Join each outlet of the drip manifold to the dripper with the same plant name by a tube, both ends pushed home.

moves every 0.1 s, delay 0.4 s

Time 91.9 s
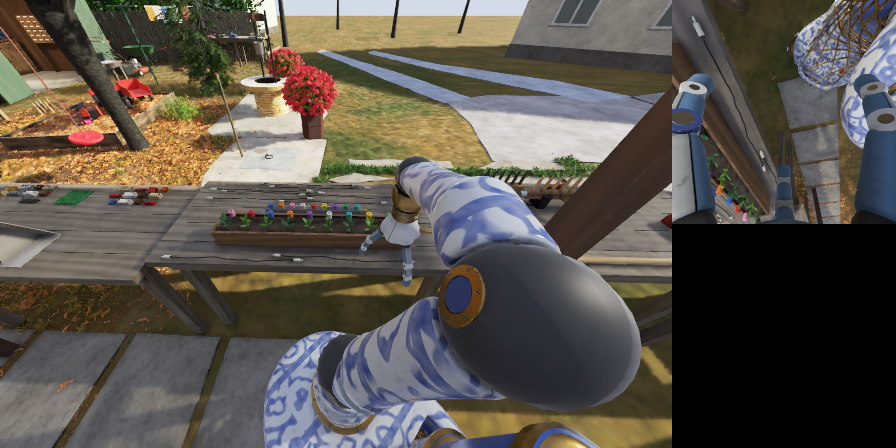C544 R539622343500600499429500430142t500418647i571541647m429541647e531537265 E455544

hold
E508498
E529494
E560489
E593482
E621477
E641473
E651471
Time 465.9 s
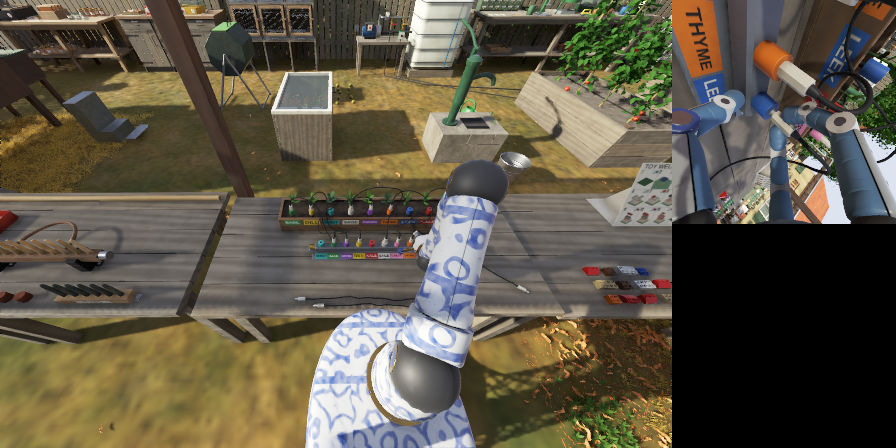C551 R591688379532561573526421555035t500448647i512500642m489499641e565569327 E500551

R499489500471511519500t500512500
R499486503468511521500i508505500m491505500
R499485504468511520500
R500488505473509517500
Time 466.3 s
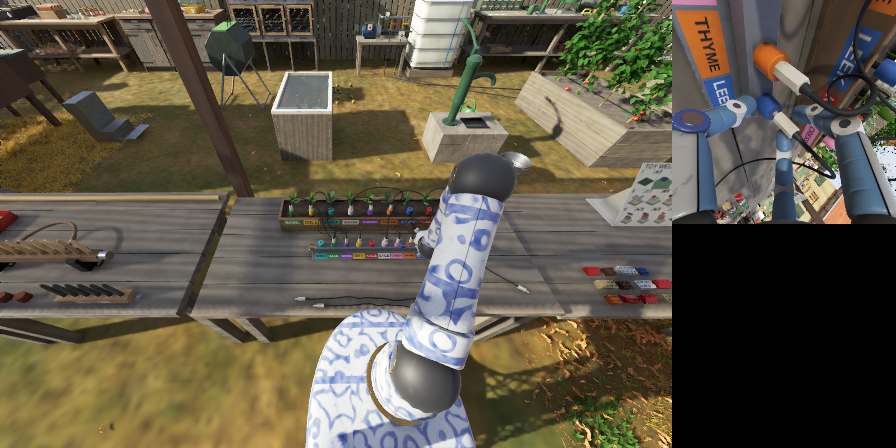C551 R591689379528577558538436566034t500462647i516509647m484509647e563564323 E500551

R501492505479507513500m497502500
R502496503488504507500
hold
hold
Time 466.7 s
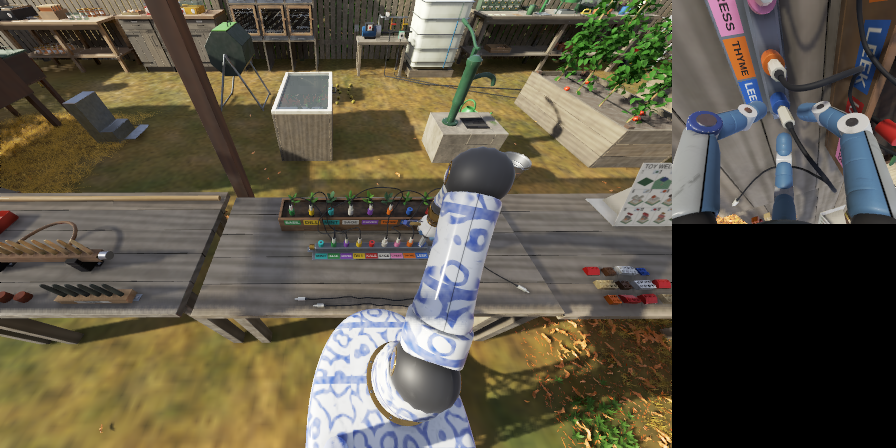C551 R590683379509599515562483577037t500472647i522513647m478513647e559560321 E500551

hold
R501501500t500503500i497498500m503498500
R502501501t500505500i495497500m505497500
Rt500505500
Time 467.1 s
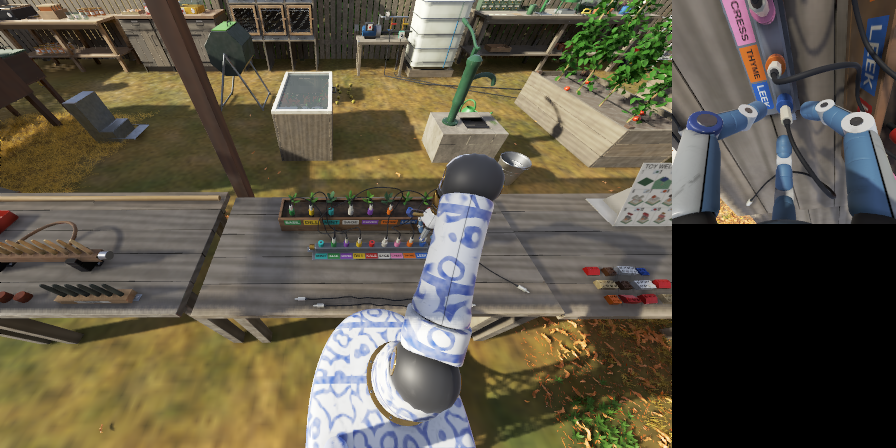C551 R590682379500600500566500575040t500472647i524514647m476514647e561566325 E500551

Rt500505500i495497500m505497500
R500501500t500505500i495497500m505497500
Rt500505500i495497500m505497500
Rt500505500i495497500m505497500
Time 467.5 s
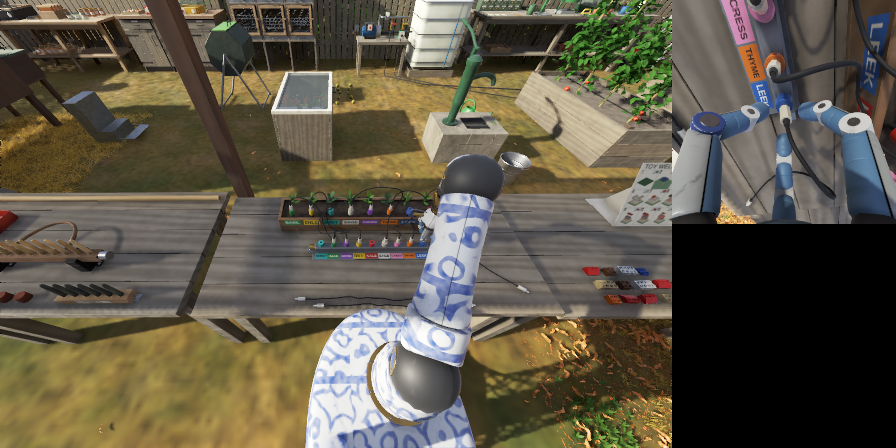C551 R591682380500600500566500575035t500474647i522513647m478513647e561566326 E500551

Rt500505500i495497500m505497500
Rt500505500i495497500m505497500
Rt500505500i495497500m505497500
Rt500505500i495497500m503498500
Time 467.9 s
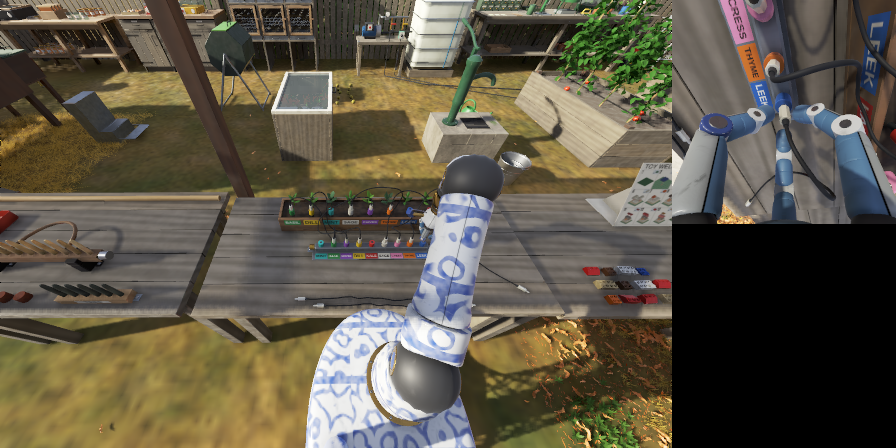C551 R591683380500600500566500575021t500481647i516509647m484509647e561566326 E500551

Rt500505500i495497499m500500499
R500501500t500505500i499500499
Rt500505500
R500502499t500505497i491495495m510495495
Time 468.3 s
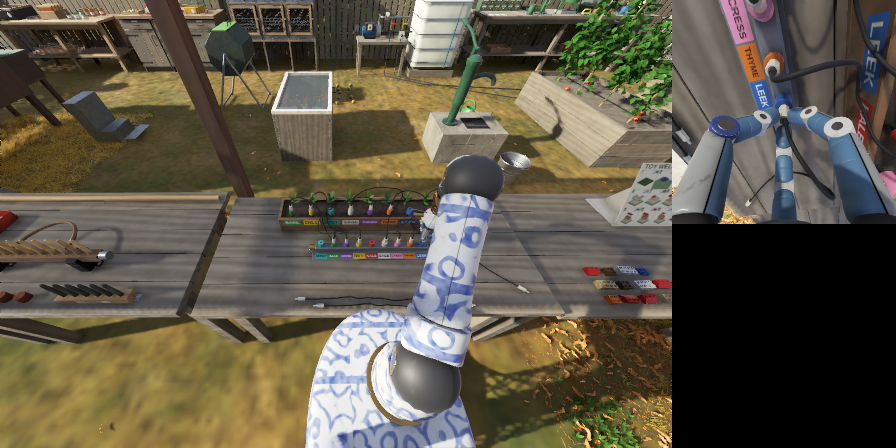C551 R591683380500600500566500575010t500487647i511506647m489506647e561566326 E500551

R500503498i490493495
R500504498i490493495m510494496
R500506499i491495496
R500507500t500504498
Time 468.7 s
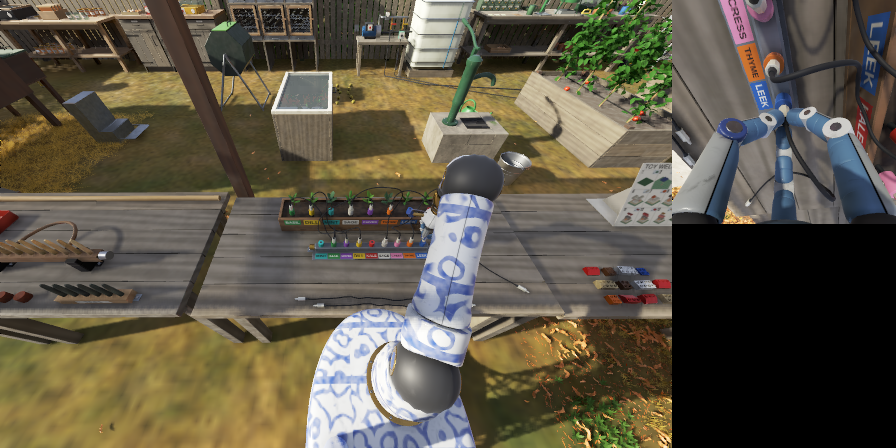C551 R591683380500600500566500575007t500491647i510506647m488507647e561566326 E500551

R500509500m508497497
R499511499
R499512499
R499513499
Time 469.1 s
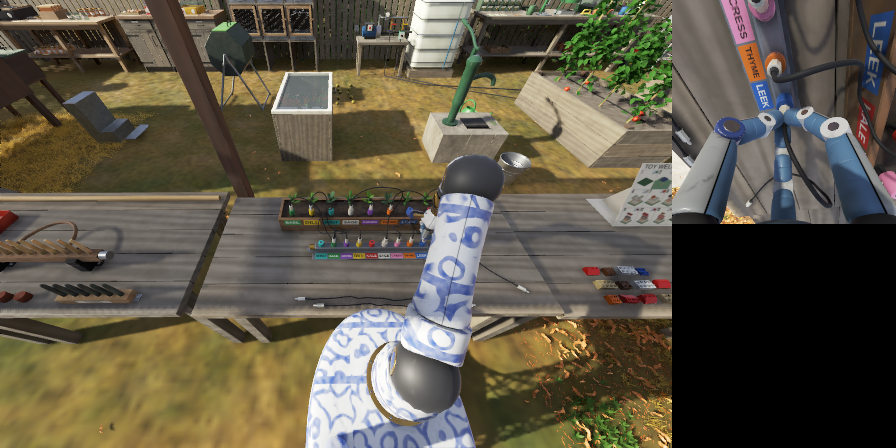C551 R591683380500600500566500575004t500491646i509503646m490504646e561566326 E500551

R500514500
hold
hold
R499511499
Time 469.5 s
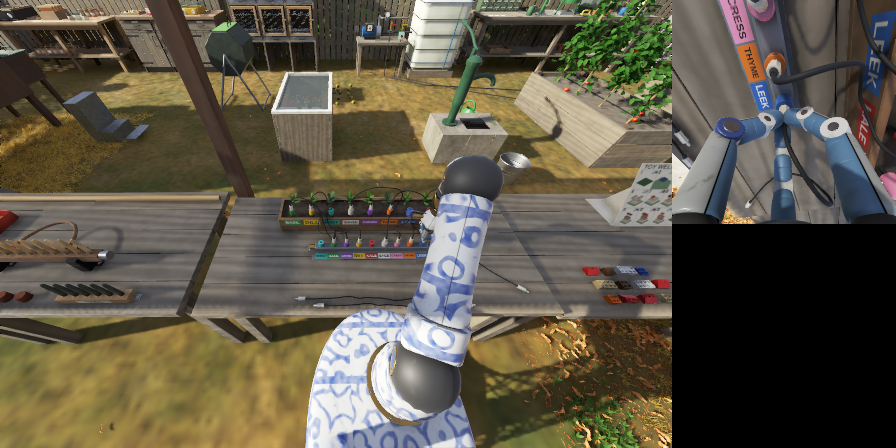C551 R591684380501600501566499575004t500491646i509503646m490504646e561567327 E500551

hold
hold
R499508499499500501500t500503498i493498497m507498497
R499506498t500499500i498501499m503500499
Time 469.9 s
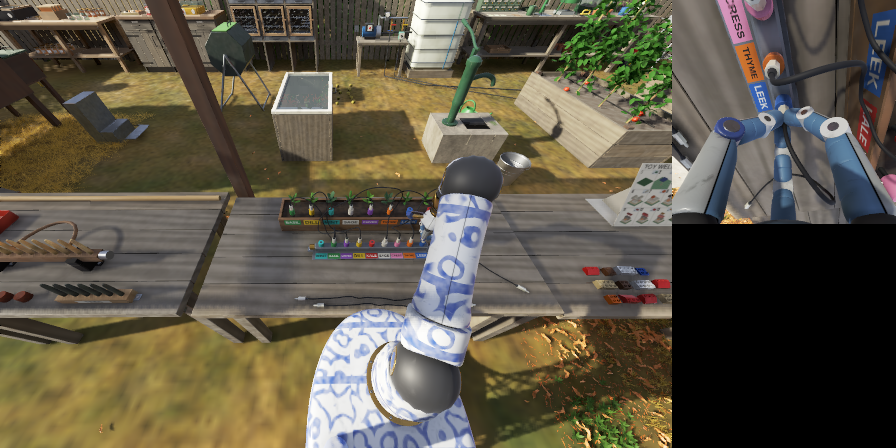C551 R591684380501600501566499575003t500491646i509503646m490504646e562567327 E500551

R499503499t500494500i504504500m498503500
R499500499t500493501i505505501m496504501
R499492499t500492501i506505501m496504501
R500482500t500496501m496503501
R500471500t500499500i502501500m498501500
R503466498500498500500
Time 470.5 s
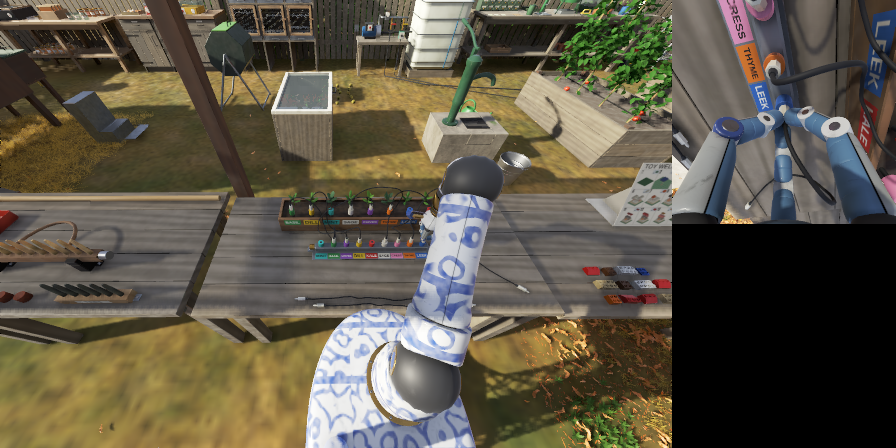C551 R591684380500600500566500575006t500490646i510504646m489505646e561567326 E500551

R517467493496489500500
R532473487491479500500
R539480483489474500500
R540486482489473500500m501500500
